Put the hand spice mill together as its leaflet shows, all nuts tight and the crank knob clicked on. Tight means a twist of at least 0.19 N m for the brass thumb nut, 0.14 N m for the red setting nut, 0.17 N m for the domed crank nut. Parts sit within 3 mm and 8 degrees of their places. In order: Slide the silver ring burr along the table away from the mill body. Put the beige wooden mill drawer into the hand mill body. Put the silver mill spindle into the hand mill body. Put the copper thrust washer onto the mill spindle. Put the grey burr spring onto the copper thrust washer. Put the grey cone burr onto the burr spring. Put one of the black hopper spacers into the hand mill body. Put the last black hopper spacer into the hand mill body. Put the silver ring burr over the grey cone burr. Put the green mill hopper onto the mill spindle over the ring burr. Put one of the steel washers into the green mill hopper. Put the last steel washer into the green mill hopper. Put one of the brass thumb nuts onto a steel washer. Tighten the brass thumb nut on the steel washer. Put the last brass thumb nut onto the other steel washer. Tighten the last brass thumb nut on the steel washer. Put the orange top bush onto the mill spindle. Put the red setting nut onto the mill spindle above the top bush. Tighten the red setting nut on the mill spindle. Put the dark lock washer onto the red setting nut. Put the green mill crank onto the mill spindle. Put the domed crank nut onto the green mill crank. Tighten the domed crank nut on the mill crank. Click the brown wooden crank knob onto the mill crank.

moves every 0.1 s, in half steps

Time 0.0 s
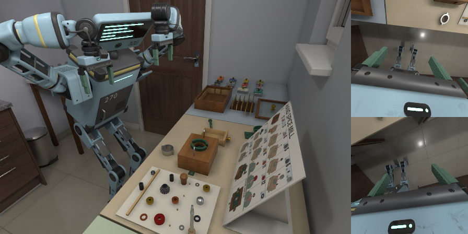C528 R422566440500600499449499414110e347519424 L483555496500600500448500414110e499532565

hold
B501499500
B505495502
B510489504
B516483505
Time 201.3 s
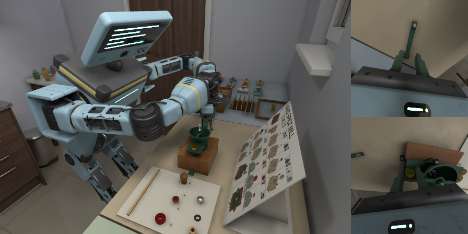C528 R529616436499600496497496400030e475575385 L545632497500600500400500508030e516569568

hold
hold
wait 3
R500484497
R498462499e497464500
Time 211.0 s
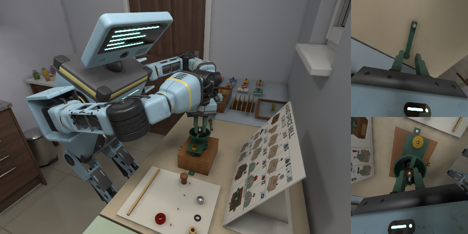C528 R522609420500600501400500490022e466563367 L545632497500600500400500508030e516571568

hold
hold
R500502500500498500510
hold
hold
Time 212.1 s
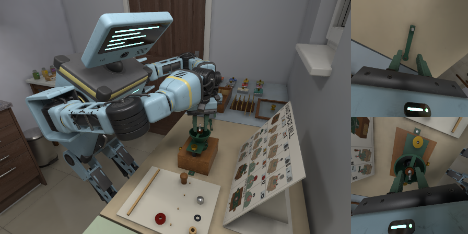C528 R522605420500600501401500490032e466561368 L544631493500600495400500508044e516570568

R488414477500484500517e484454495 L472460420459504503500
R475422449500466500500 L466450403451504504500
R461450422500450500500 L462444397449504505500e502502501
R450478403500438500500e440490425 L462442394448504507500e504500495
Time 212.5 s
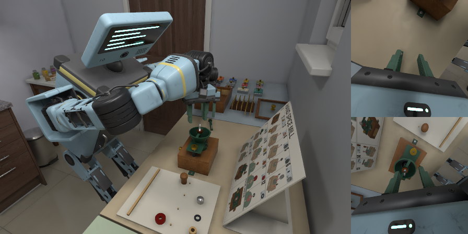C528 R516590410500600501406501467049e460555361 L537621475496593463401500511044e516571569

R446492395500430500500e428492421 L462440392445504507500e506504492
R443500392499426502500e428506424 L460440393445504507500e513510487
R444500395499426502500e422502431 L461438396447504506500e511514480
R445502396499428502500e421504439 L466442403448504507500e515516479
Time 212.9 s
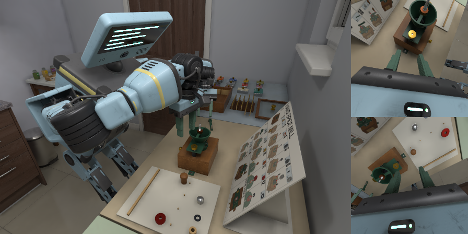C528 R504589388500600501435501424049e444554345 L529608452491572431401500514044e518572566

R446500395500428500500e420514443 L468448412454504506500
R445498393498428499500e415508449 L476458434465504505500
R445502393498428499500e414508456 L484472459479502504500
R447510398500430500500e422520463 L493490484490500502500
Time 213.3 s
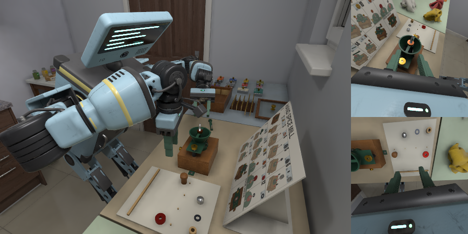C528 R492589365501600500482500402049e426557334 L524599438486552416401500516044e521575561

R449522404499432502500e427532466 L497498495
R461552424497448500500e439536474
R475586451498466499500
R488608477500482500500
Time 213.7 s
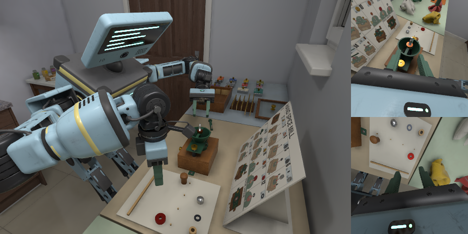C528 R484600349501600500520500402049e413565328 L523599437486550415401500516044e521575561

R498616493
R500616500
R500608500
R500584500
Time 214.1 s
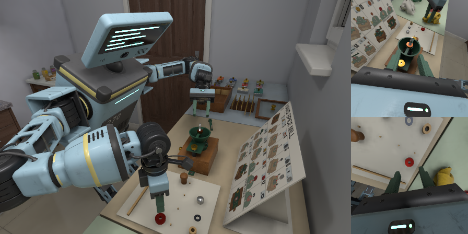C528 R484625348500600500523500403049e410575326 L523599437486550415401500516044e521575561

R500552500
R500524500
hold
hold
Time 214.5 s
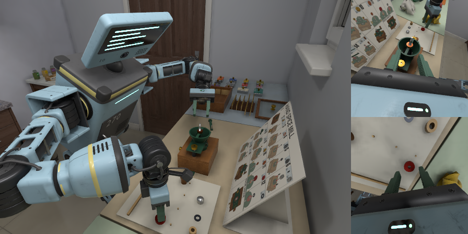C528 R484632348500600500523500403049e410577326 L523599437486550415401500516044e521575561

hold
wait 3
R500510500500504500500
R500524500500508500500
R500538500500508500500
